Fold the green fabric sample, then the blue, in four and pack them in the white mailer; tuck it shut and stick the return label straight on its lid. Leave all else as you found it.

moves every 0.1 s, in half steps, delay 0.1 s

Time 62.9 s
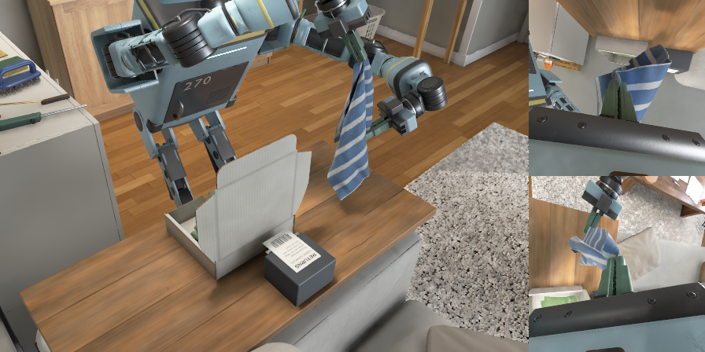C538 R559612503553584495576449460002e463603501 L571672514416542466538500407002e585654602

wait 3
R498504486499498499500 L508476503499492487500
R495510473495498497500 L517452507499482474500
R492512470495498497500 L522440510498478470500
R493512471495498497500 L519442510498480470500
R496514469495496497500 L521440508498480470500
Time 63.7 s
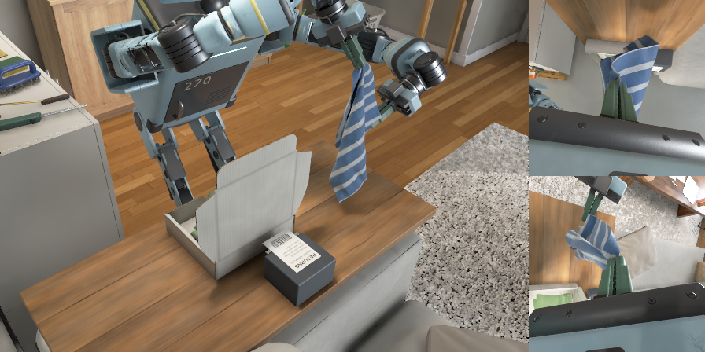C538 R558613498555583493576446463002e461604498 L575662516430556455548491413002e589649610

R495514467495496497500 L521442508498478470500e510450539
R493514468495498497500 L524444508496480471500
R495514467495498497500 L525446507497482473500
R499518466495498497500 L528452499497482473500
R502522463496500496500 L532460491497484473500
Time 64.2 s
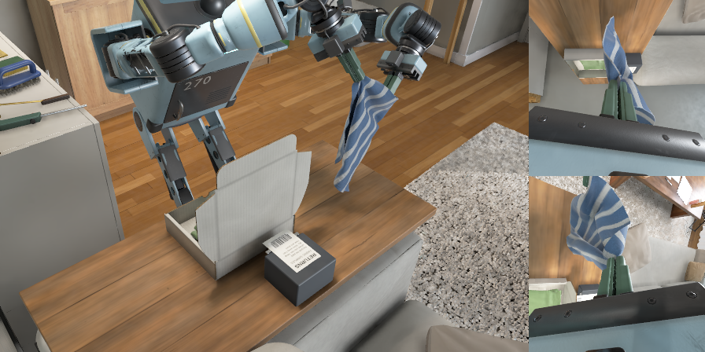C538 R556618488558581490575442468002e456609492 L582645518460571442560472425002e591635619

R505528461498500494500 L535470482497486476500
R508532458496500496500 L537478475496490477500
R513534457496502496500 L540486470496492477500
R514536456498502494500 L545490466496492477500
R514538456498502494500 L546492465496492480500
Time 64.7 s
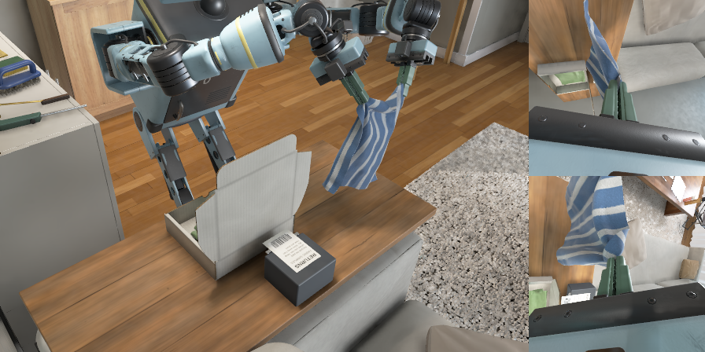C538 R559627476562578487572438470002e455616488 L593639511482575437559457432002e590629614

R516538454498502494500 L546492465496492480500e493482474
R516538454498502494500 L545492463494492478500e492480473
R514538456498502494500 L545490463494492478500
R513540454499502496500e504518499 L546494465497492479500
R514530458499502496500e507514502 L542490466496494480500
